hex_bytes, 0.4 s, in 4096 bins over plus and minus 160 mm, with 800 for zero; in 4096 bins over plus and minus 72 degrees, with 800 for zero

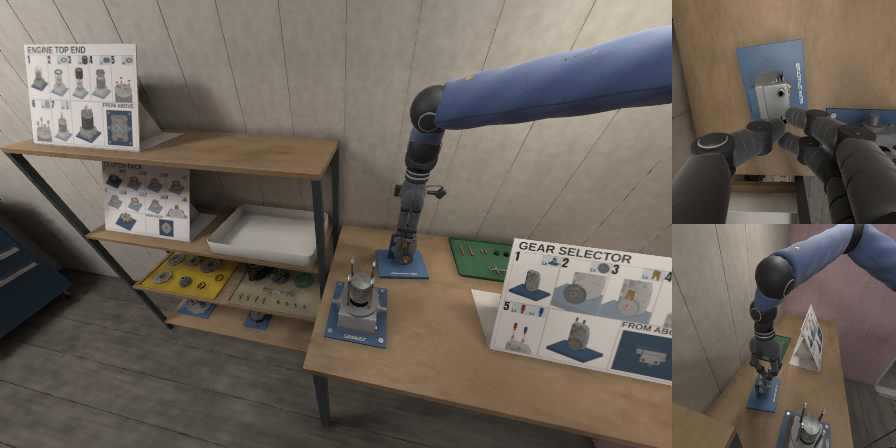R 212 453 544, -1 100 0, -22 0 -97, 0, tips 0 -10 176, 15 10 178, -15 5 176. Base. Camera 1452, 0 62 79, 100 0 0

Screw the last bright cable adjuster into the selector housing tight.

8247BB8057FB7F9CD2FFF800800800800800800800800800800800800
